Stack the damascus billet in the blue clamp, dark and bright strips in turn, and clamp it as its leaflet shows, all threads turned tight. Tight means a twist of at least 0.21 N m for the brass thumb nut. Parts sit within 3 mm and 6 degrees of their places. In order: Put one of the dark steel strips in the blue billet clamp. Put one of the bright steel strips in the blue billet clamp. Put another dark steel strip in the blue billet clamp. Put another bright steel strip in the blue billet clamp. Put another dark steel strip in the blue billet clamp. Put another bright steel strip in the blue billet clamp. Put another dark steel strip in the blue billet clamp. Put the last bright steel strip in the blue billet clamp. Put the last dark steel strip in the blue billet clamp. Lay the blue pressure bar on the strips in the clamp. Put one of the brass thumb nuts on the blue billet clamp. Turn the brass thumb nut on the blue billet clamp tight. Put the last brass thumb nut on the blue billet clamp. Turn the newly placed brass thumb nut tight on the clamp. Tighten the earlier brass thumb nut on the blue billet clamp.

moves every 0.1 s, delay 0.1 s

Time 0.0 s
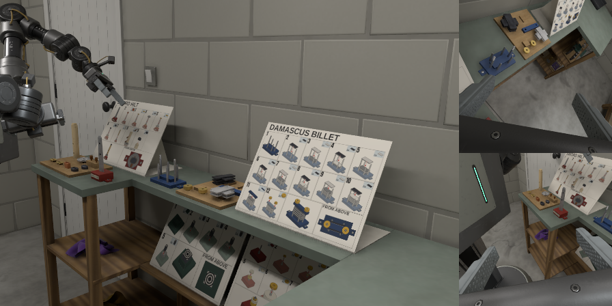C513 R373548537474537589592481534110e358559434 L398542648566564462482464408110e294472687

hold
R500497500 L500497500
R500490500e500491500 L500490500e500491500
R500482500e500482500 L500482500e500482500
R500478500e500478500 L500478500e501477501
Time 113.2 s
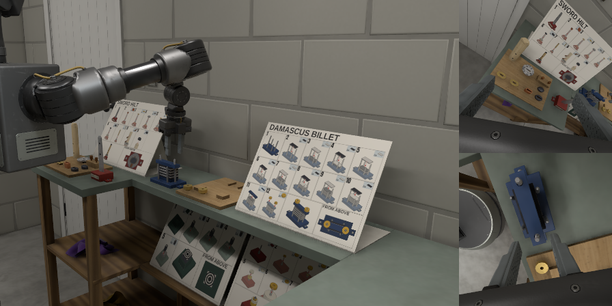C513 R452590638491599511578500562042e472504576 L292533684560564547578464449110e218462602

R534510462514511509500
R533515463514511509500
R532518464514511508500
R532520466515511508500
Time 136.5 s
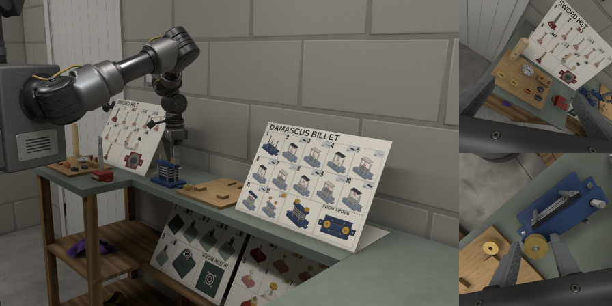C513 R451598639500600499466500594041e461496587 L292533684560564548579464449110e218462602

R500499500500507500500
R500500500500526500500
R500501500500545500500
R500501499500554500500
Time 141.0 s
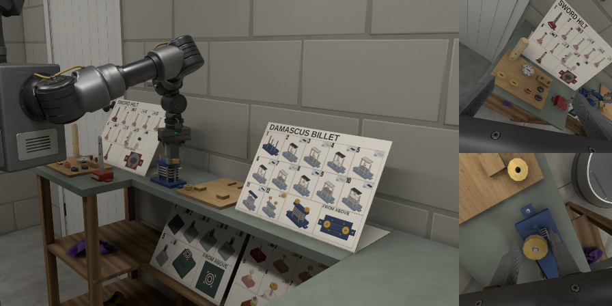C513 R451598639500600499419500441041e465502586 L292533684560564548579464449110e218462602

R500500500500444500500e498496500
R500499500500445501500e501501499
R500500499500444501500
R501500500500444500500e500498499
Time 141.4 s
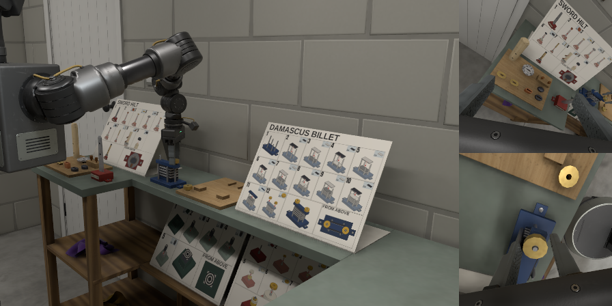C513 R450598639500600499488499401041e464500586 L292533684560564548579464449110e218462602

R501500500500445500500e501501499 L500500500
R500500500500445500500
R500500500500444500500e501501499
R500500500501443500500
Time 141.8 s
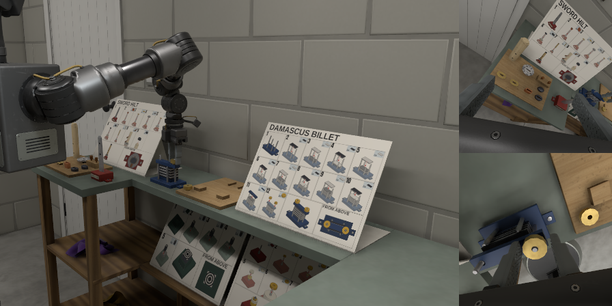C513 R451598639500600499563500423041e463500586 L292533684560564548579464449110e218462602

R500500499500444500500e502501498
R500499499500444500500
R500500500500445500500e501502500
R500500500500444500500
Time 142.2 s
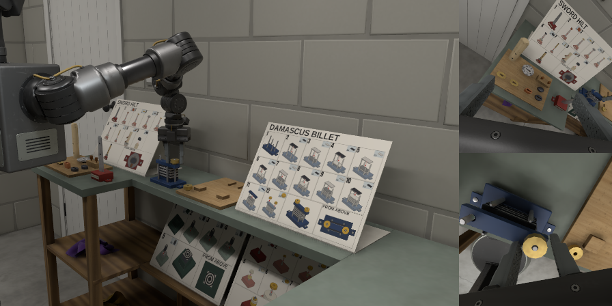C513 R451598639500600500600500493041e464500586 L292533684560564548579464449110e218462602

R500501500500444501500e500501500
R500500501500444501500e500500500
R500500500500444500500e501502500
R500499500500444500500e500500500
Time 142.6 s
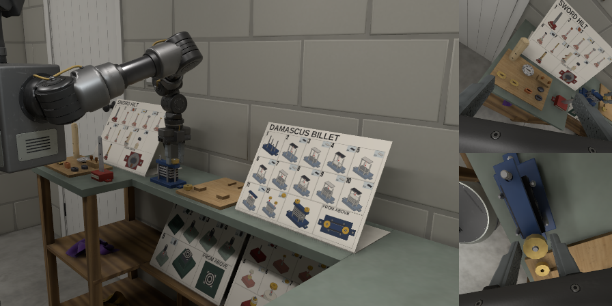C513 R451598639500600500573501568041e464500586 L292533684560564548579464449110e218462602

R500500500500448500500
R500500500500467500500
R500500499500487500500
hold
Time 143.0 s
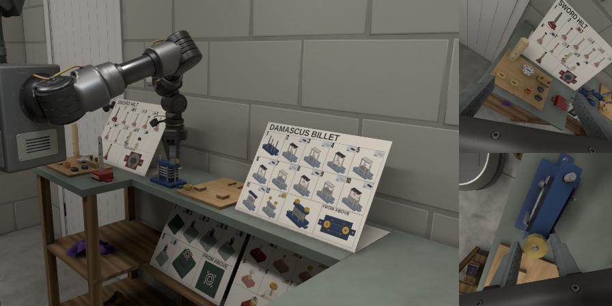C513 R450598639500600500511500599041e463499586 L292533684560564548579464449110e218462602

R500500500
R500500500500501500460
R500500500500502500500
R500500500500507500500
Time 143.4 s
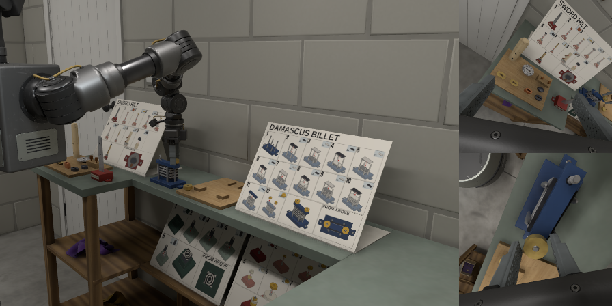C513 R451598639500600500512500599034e463499586 L292533684560564548579464449110e218462602

R500500500500525500500
R500500499500544500500
R500500499500554500500
R500500500500556500500
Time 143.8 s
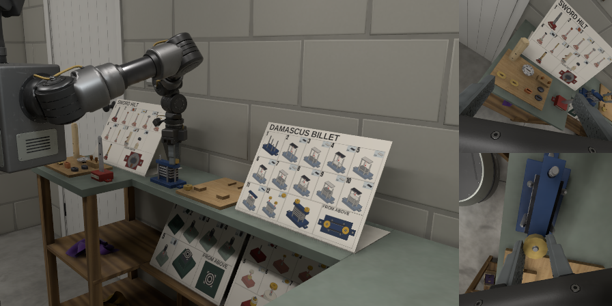C513 R451598639500600500553500585030e465502585 L292533684560564548579464449110e218462602

R500500500500556500500
R500500500500557500500
R500500500500557500500e503509500
R500500500500556500500
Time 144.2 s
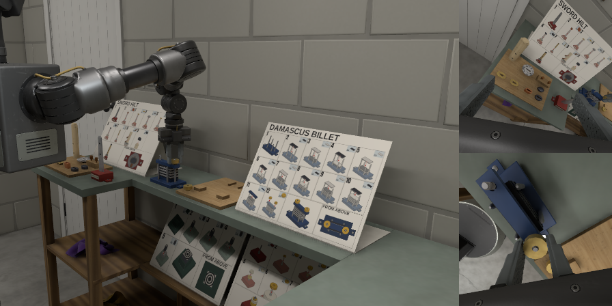C513 R450598639500600500598500519030e467507585 L292533684560564548579464449110e218462602

R500500500500555500500e500500500
R500500500500555500500
R500500500500556500500e499498501
R500500500500557500500e499498501
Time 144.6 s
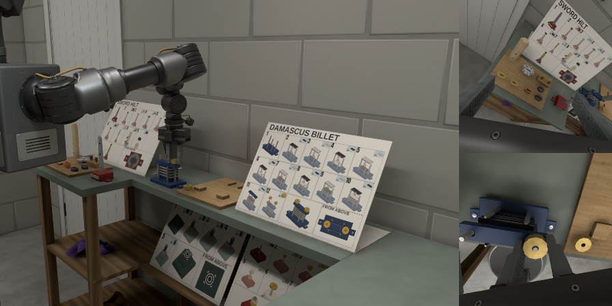C513 R450598639500600500587500451030e467508584 L292533684560564548579464449110e218462602

R500500500500556500500
R500500500499556500500e499500501
R500500500499556500500
R500500500499556500500e498499502
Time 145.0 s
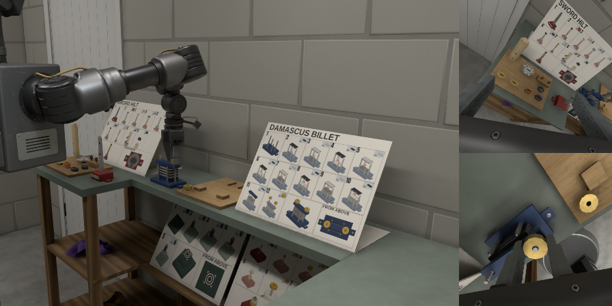C513 R450598639500600500523500403030e467508584 L292533684560564548579464449110e218462602

R500500500499556500500e498496501
R500500500499556500500
R500500500499556500500e499499501
R500500500499556500500
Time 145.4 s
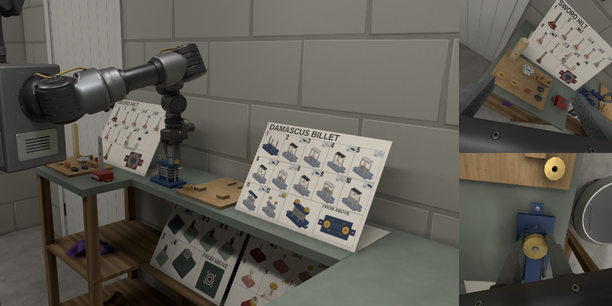C513 R450598639500600500445500416030e467508585 L292533684560564548579464449110e218462602

R500500500499556500500e499499501
R500500500500556500500e499499501
R500500500500556500500e500500500
R500500500500555500500e499499501
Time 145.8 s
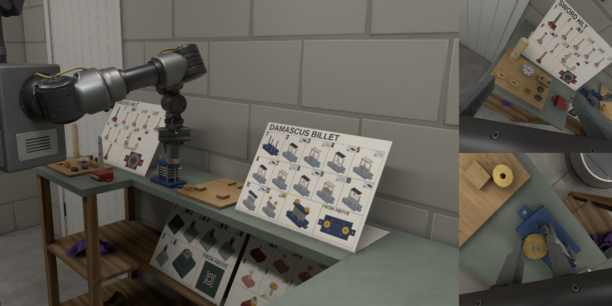C513 R450598639500600500401500483030e467508585 L292533684560564548579464449110e218462602

R500500500500556500500
R500500500500552500500e502505499
R500500500500533500500
R500500500500513500500
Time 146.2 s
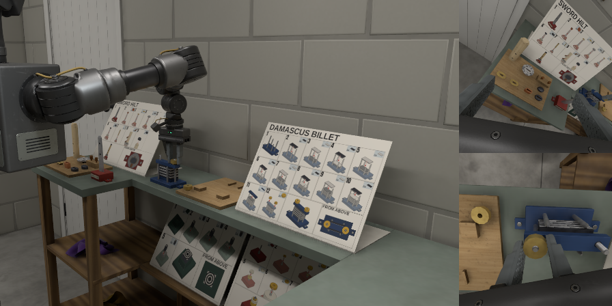C513 R451598639500600500419500558030e468509585 L292533684560564548579464449110e218462602

hold
hold
R500500500500498500511
R500500500500493500500
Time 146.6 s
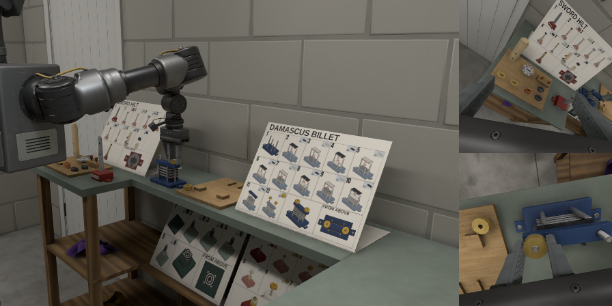C513 R451598639500600500426500567030e468509585 L292533684560564548579464449110e218462602

R500500499500475500500
R500500499500457500500
R500500499500447500500e496489501
R500499500500446500500
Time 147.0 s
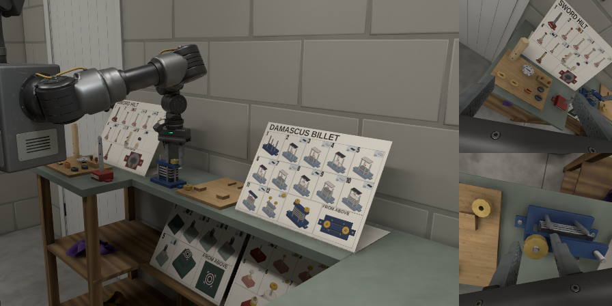C513 R451599639500600500402500519041e467507585 L292533684560564548579464449110e218462602

R500499500500445500500
R500500500500445500500
R500500500500445500500e493487503
R500500500500445500500
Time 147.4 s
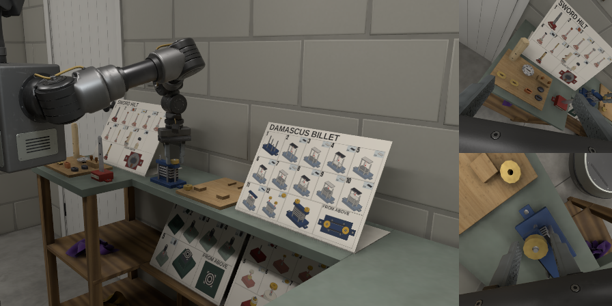C513 R450599639500600500412500452041e466504585 L292533684560564548579464449110e218462602

R500499500500445500500e497494501
R500500499500446500500 L500500500
R500500500500446500500e499498500
R500500501500445500500e500501501
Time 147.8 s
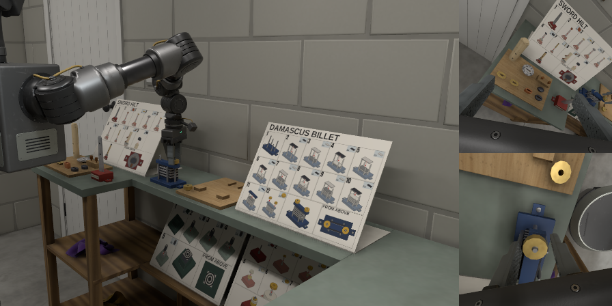C513 R450598639500600500473500404041e464500586 L292533684560564548579464449110e218462602

R500500500500445500500
R500500500500445500500e500501500
R500500500500445500500
R500500500500445500500e502503499
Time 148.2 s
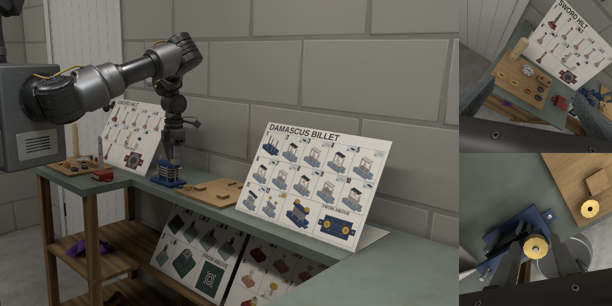C513 R450599639500600499551500414041e464500586 L292533684560564548579464449110e218462602

R500499500500445500500
R500500499500446500500e501501500
R500500500500446501500
R500500500500446501500e499499500
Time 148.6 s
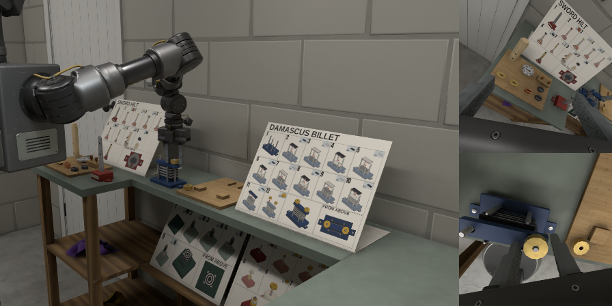C513 R450598639500600500597500476041e464500586 L292533684560564548579464449110e218462602

R500499501500444500500e500501500
R500500500500445500500
R501500499500445500500e501500499
R500500500500446500500
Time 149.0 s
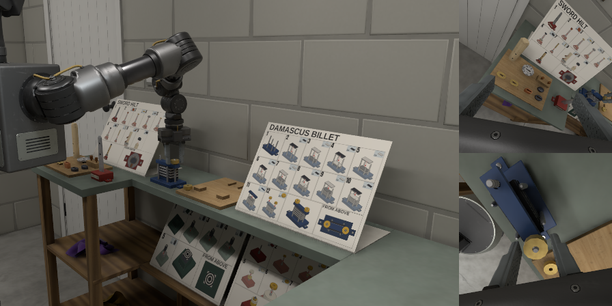C513 R450598639500600499585500553041e463500586 L292533684560564548579464449110e218462602

R500500500500445500500e502503499
R500500500500448501500
R500500499500468501500
R500499500500487500500
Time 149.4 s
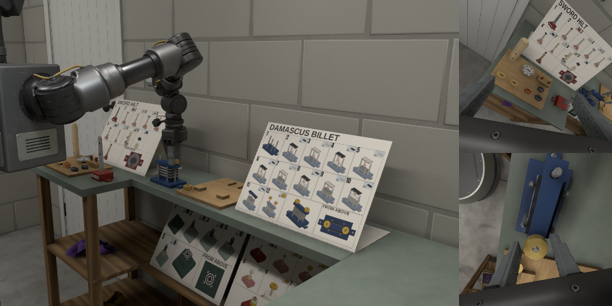C513 R450598639500600500524500597041e464500586 L292533684560564548579464449110e218462602

R500500500
hold
R500500500500501500460
R500500500500502500500
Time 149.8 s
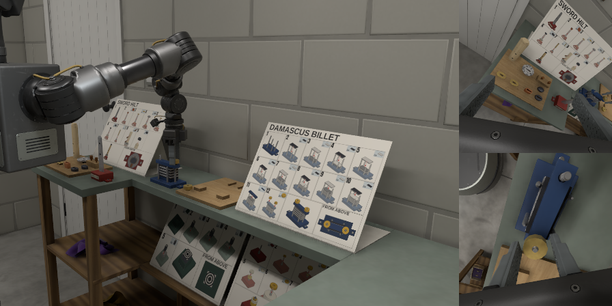C513 R450598639500600499522501598041e463500586 L292533684560564548579464449110e218462602

R500500499500507500500
R500500500500525500500
R500500500500544500500
R500500500500554500500
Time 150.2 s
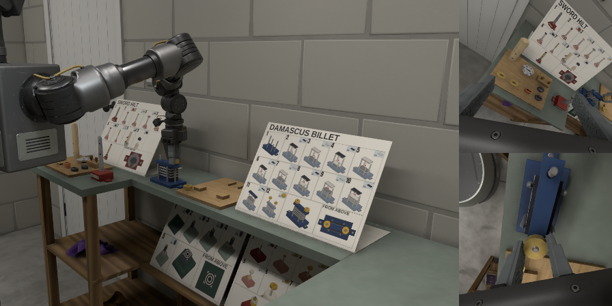C513 R450598639500600499545501590031e464501586 L292533684560564548579464449110e218462602

R500500500500555500500
R500500500500555499500
R501500500500554499500
R501500500500554499500e504508498
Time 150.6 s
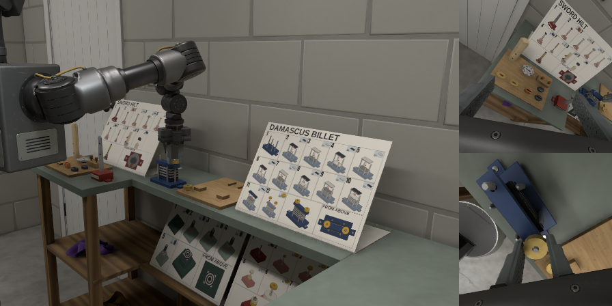C513 R450598639500600499595501530031e466506585 L292533684560564548579464449110e218462602

R501500499500555499500e502505499
R501500499500555499500e500500500
R501500499500555499500
R501500499500555499500e498498502
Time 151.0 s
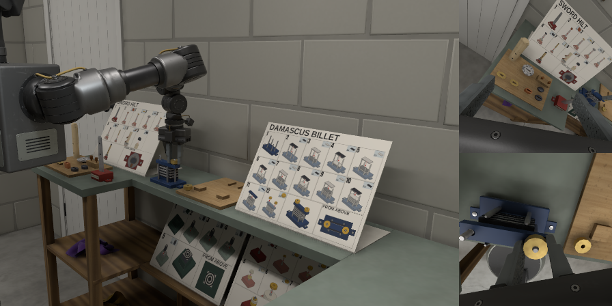C513 R450598639499600500583500444031e468509584 L292533684560564548579464449110e218462602

R501500499500554499500e498496501
R501500499499556499500
R501500499499555500500e499499501
R501500499499555500500
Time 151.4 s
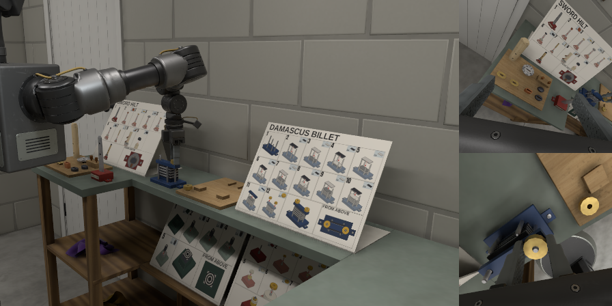C513 R451598639500600500527500404031e468509584 L292533684560564548579464449110e218462602

R501500499499554500500e498496501
R501500499499555500500
R501500499499555500500e499499501
R501500499499555500500e498498502
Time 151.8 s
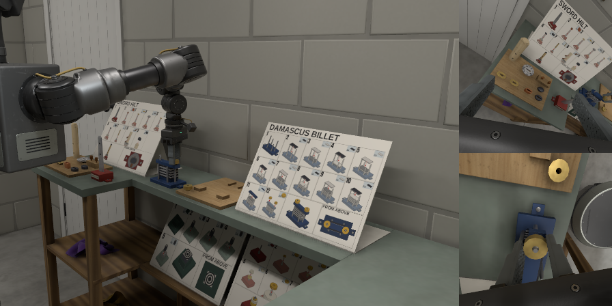C513 R451598639500600500451500413031e468508584 L292533684560564548579464449110e218462602

R501500499499555500500
R501500499499555500500e498498502
R500500499499556500500
R500500499499555500500e500500500
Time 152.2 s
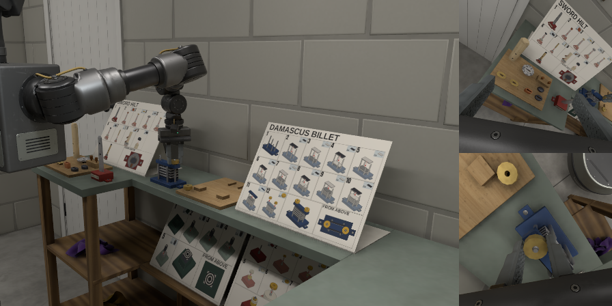C513 R450599639500600500401500485031e468508584 L292533684560564548579464449110e218462602

R501500499500555500500e499499501
R501500499500555500500
R500500500500551500500e501504500
R500500500500533500500
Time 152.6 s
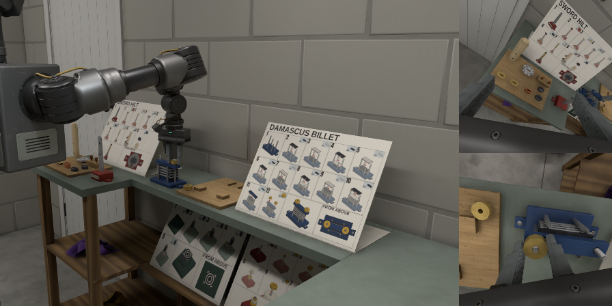C513 R450599639500600500419500559031e468509584 L292533685560564548579464449110e218462602

R501500499500513500500
R500500500
hold
hold
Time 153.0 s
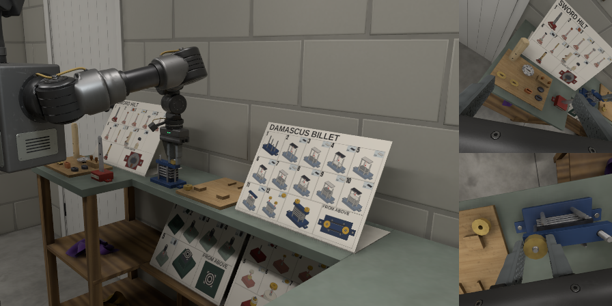C513 R450599639500600500427500568031e468510584 L292533684560564548579464449110e218462602

hold
R500500500500499500511
hold
hold
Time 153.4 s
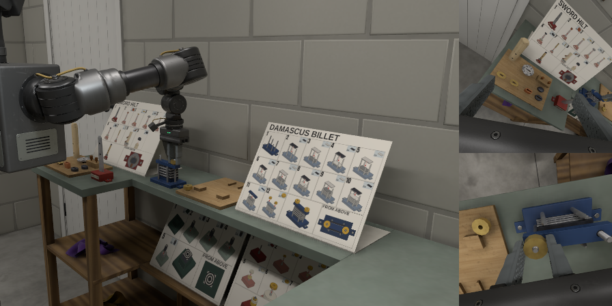C513 R450599639500600500426500567036e468510584 L292533684560564548579464449110e218462602

hold
R500500500500488500500
R500500500500466500500
R500500500500449500500e496490502
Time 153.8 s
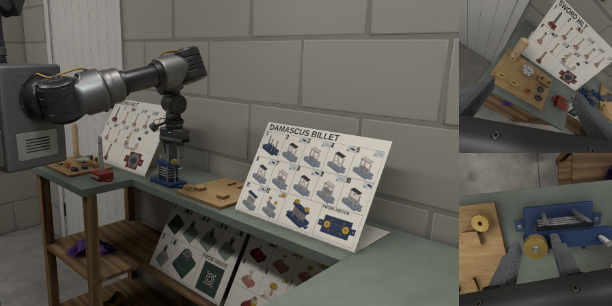C513 R450599639500600500418500557042e468509584 L292533684560564548579464449110e218462602

R500500500500444500500
R500500500500444500500
R500500500500444500500e495490502
R500499500500443500500
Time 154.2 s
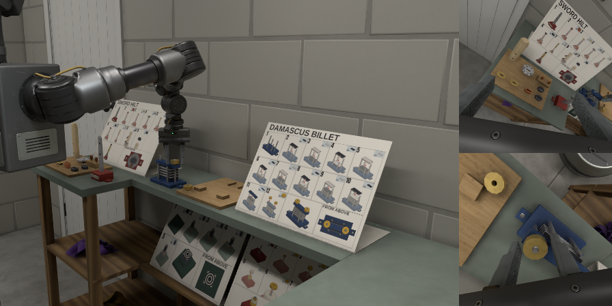C513 R450599639500600500402500480042e466506585 L292533684560564548579464449110e218462602

R500499500500443500500
R500500499500443500500e494489502
R501500499500444500500e498495500
R500500499500443500500
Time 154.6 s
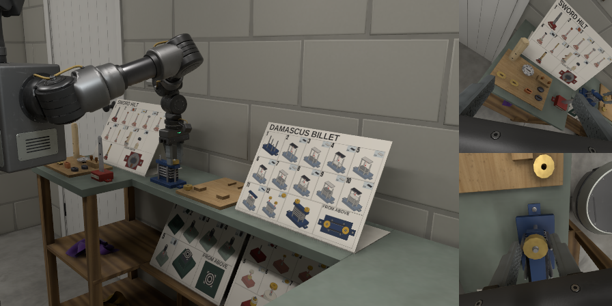C513 R450599639500600500457500410042e464501586 L292533684560564548579464449110e218462602

R500500500500443500500e500500500
R500500500500443500500
R501500500500443500500e501502500
R500499500500442500500
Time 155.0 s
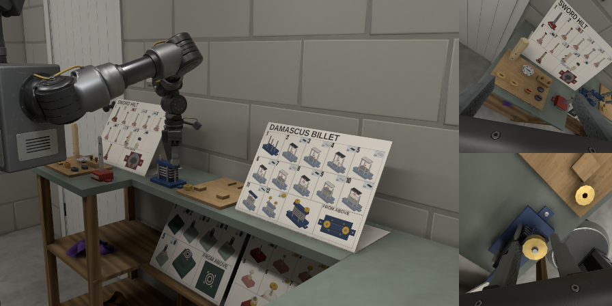C513 R451599639500600500528500404042e464500586 L292533684560564548579464449110e218462602

R500500500500444500500e501502500
R500500501500443500500
R500501500500443501500e500500500
R500499500500442501500e500500500
